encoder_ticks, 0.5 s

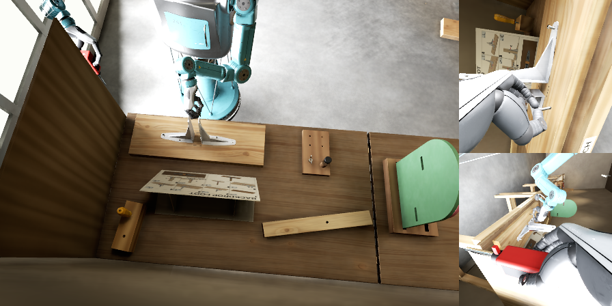R joints 67 92 -51 119 128 -50 -98, 450 -309 262, 68 13 -72, -18 98 1, 36, tips 16 19 125, 21 70 125, 4 70 125. L joints 35 8 -46 116 -27 -113 14, 475 156 90, 7 57 -82, -100 6 -5, 0, tips 18 -36 107, 19 -55 108, 6 -44 66. Torso joints 289. Base. Camera 1031 432 1294, -32 -8 -94, -26 96 1
2809,3095,1471,3407,3500,1478,933,36,16,19,125,21,70,125,4,70,125,2446,2138,1529,3370,1735,758,2205,0,18,-36,107,19,-55,108,6,-44,66,289,0,0,2048

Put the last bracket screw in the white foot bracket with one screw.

2812,3093,1475,3413,3493,1478,945,21,17,53,115,20,48,118,5,60,122,2443,2142,1531,3375,1737,759,2205,0,19,-38,105,19,-52,106,6,-44,66,289,3,-78,2052
